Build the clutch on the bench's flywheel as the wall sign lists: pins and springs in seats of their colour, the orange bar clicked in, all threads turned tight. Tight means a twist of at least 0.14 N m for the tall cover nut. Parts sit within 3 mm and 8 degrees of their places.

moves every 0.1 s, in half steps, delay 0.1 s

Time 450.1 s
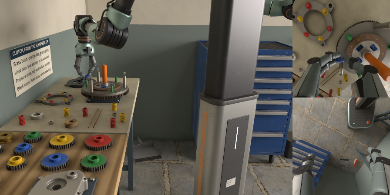C519 R602558616500600500411500454126t500425646i512574647m488574647e667503571 L430582570498600498576503565012t500516645i512491644m488481647e470528502

L540516545500440502500
L533510535502450502500
L525504525502462500500
L512502512500478500500
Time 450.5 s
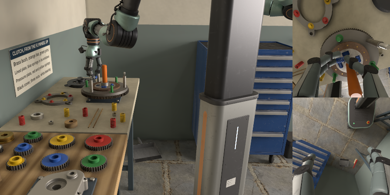C519 R602558616500600500411500454126t500425646i512574647m488574647e667503571 L438585579498600497543503590012t500516645i512491644m488481647e478529511

L502500502
hold
L500498498
hold
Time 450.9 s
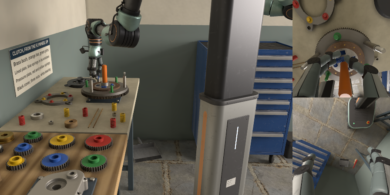C519 R602558616500600500411500454126t500425646i512574647m488574647e667503571 L439586581499600497534503594012t500516645i512491644m488481647e479529513

hold
hold
hold
L500498496
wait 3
L500510500502502498500
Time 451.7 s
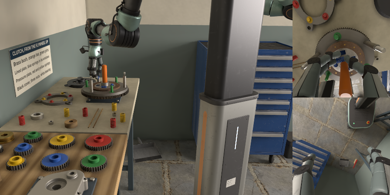C519 R602558616500600500411500454126t500425646i512574647m488574647e667503571 L439586581499600497534503594012t500516645i512491644m488481647e479529513

L498522500502504498500
L498530500502504500500
L498530502502504502500
L500528500
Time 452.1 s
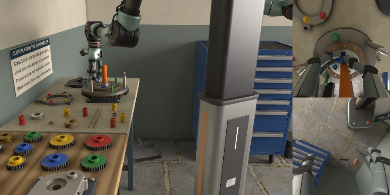C519 R602558616500600500411500454126t500425646i512574647m488574647e667503571 L439590581499600498536502593012t500516645i512491644m488481647e479529513

L500520500
L500510498
hold
hold
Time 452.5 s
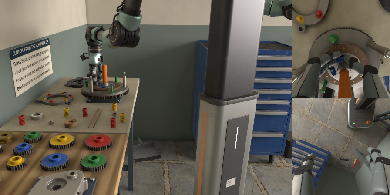C519 R602558616500600500411500454126t500425646i512574647m488574647e667503571 L439595582499600498537502593012t500516645i512491644m488481647e480529514

Lt500496499m500509497
Lt500499500m500503499
Lt500501500i500499500m500499500
Lt500502499i500498500m500498500
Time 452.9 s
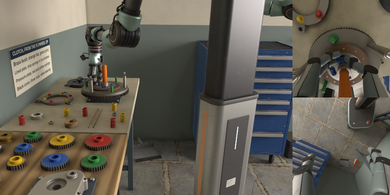C519 R602558616500600500411500454126t500425646i512574647m488574647e667503571 L439595582499600498537502593014t500517645i512491644m488481647e480529514

Lt500503499i500496500m500497500
Lt500503500i500496500m500497500
Lt500503500i500494501
Li500493502m500501500
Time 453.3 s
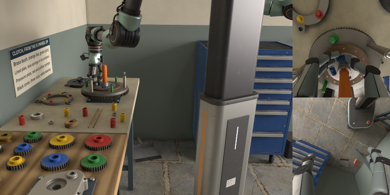C519 R602558616500600500411500454126t500425646i512574647m488574647e667503571 L439595582499600498537502593020t500520645i512487644m488478647e480529514

L500496498t500502501i500494502m500501500
L500482498i500495502
L498470496500502500500t500505501i500493501m500496500
L494468490500512500500t500513500i500486501m500488500
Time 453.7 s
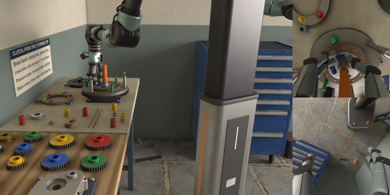C519 R602558616500600500411500454126t500425646i512574647m488574647e667503571 L439592582499600498537502593026t500522646i512480646m488478647e479529514

L485478483500526498500t500517500i500482500m500483500
L475492473500542498500
L467504467500556500500
L463508465502562500500t500503500i500496500
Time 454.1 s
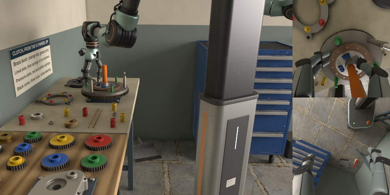C519 R602558616500600500411500454126t500425646i512574647m488574647e667503571 L435589578499600499557502582059t500539646i512463647m488462647e476529511

L461506467500562500500
L461506471500562500500
L463506473500562498500
L463508471500564500500
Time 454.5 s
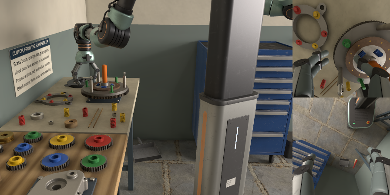C519 R602558616500600500411500454126t500425646i512574647m488574647e667503571 L427591572499600499587501549062t500540646i512461647m488461647e471528505

L463508471500564500500
L463512469500562500500
L461514469500564500500
L463518469500562500500
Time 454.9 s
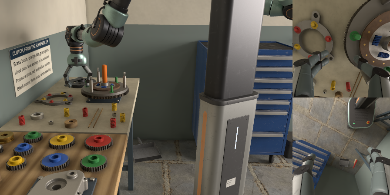C519 R602558616500600500411500454126t500425646i512574647m488574647e667503571 L419593566499600500600501505062t500540646i512461647m488461647e465525501

L461522471500564500500
L463530471500564500500
L465534471500562500500
L471528477500552500500
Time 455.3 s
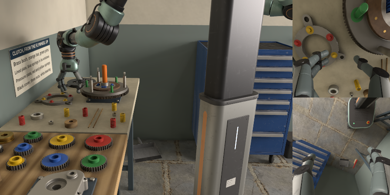C519 R602558616500600500411500454126t500425646i512574647m488574647e667503571 L411599560499600500592501461062t500540646i512461647m488461647e461523500

L475520483500540500500
L488512488500522502500
hold
L502498498
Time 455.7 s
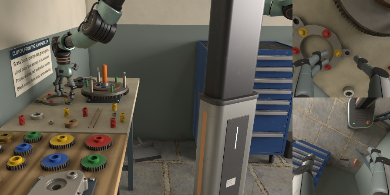C519 R602558616500600500411500454126t500425646i512574647m488574647e667503571 L407603557499600500580501440062t500540646i512461647m488461647e459522501

hold
hold
hold
L504506500502500498500
L504516500
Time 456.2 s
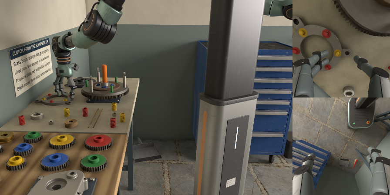C519 R602558616500600500411500454126t500425646i512574647m488574647e667503571 L407603557499600500580501440062t500540646i512461647m488461647e459522500

L504526500502502500500
L502530500
L500524498
L500516498
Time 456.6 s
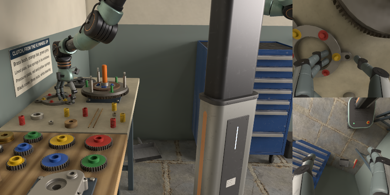C519 R602558616500600500411500454126t500425646i512574647m488574647e667503571 L407609558499600501579501439062t500540646i512461647m488461647e459522503

L502510498
L502506500
hold
hold
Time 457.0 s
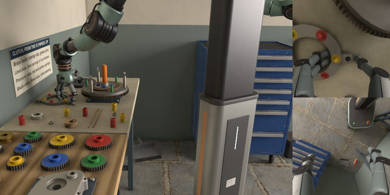C519 R602558616500600500411500454126t500425646i512574647m488574647e667503571 L407611557499600501579501439063t500541646i512461647m488461647e460522504

L500502498
Lt500496500i500504500m500504500
Lt500488500i500512500m500512500
Li500512500
Lt500492500i500512500m500512500
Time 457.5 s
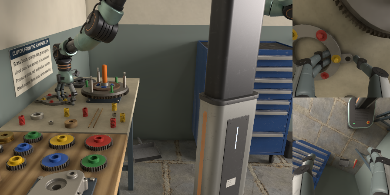C519 R602558616500600500411500454126t500425646i512574647m488574647e667503571 L408611557499600501579501439053t500537646i512466647m488467647e459522505

L500502498t500491498i500507498m500505498
Lt500471491i500521494m500519494
Lt500455480i500533488m500531489
Lt500453477i500536486m500535487
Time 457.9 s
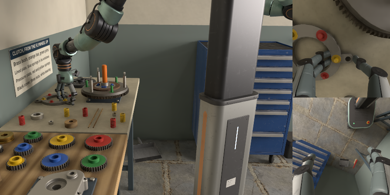C519 R602558616500600500411500454126t500425646i512574647m488574647e667503571 L407611558499600501579501439050t500536646i512468647m488469647e459522505

Lt500453476i500538485m500536486
L500494498t500454477m500537486
L500488498
L500480498
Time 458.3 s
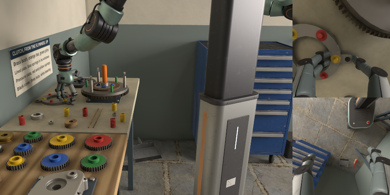C519 R602558616500600500411500454126t500425646i512574647m488574647e667503571 L408611557499600501579501439049t500534645i512468647m488468647e460522504

L500474500
L500474500
L502472500
L502472500t500456479i500540483m500540484
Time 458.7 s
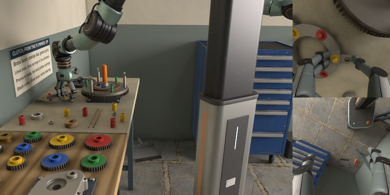C519 R601558616500600500411500454126t500425646i512574647m488574647e667503571 L407608557500600500579500439048t500532644i512467647m488467647e459522503

L502464500
L506458502504502506500
L512452502506504508500
L526448501506506506500
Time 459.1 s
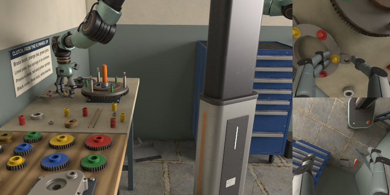C519 R601558616500600500411500454126t500425646i512574647m488574647e667503571 L408602558500600500579500439048t500532644i512466648m488466648e459522500

L534440501506508506500
L544430502504510506500
L552420506504514506500t500458480i500541482m500542482
L560414508506516506500
